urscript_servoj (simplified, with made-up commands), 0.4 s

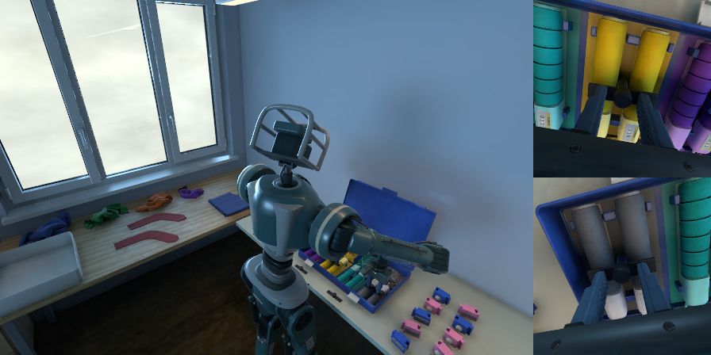R joints 72 44 -118 99 66 -54 67, 386 -217 57, 1 0 -100, -1 100 0, 36. L joints 70 11 -116 85 71 -60 82, 385 16 55, 0 0 -100, 3 100 0, 36. Torso joints 503. Base. Camera -546 -633 1064, 55 71 -44, 79 -61 -1
right: servoj([1.2558, 0.7593, -2.0515, 1.7300, 1.1533, -0.9390, 1.1627])
right: rq_move(171)
left: servoj([1.2283, 0.1874, -2.0225, 1.4755, 1.2387, -1.0541, 1.4240])
left: rq_move(171)
set_torso([0.503])
set_base([0.000, 0.000, 0.0000])

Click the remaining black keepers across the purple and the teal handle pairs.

right: servoj([1.3022, 0.7945, -2.0358, 1.8970, 1.1180, -1.0292, 1.2715])
left: servoj([1.3067, 0.2660, -2.0307, 1.6761, 1.2246, -1.0945, 1.5408])
set_base([0.000, 0.000, 0.0002])
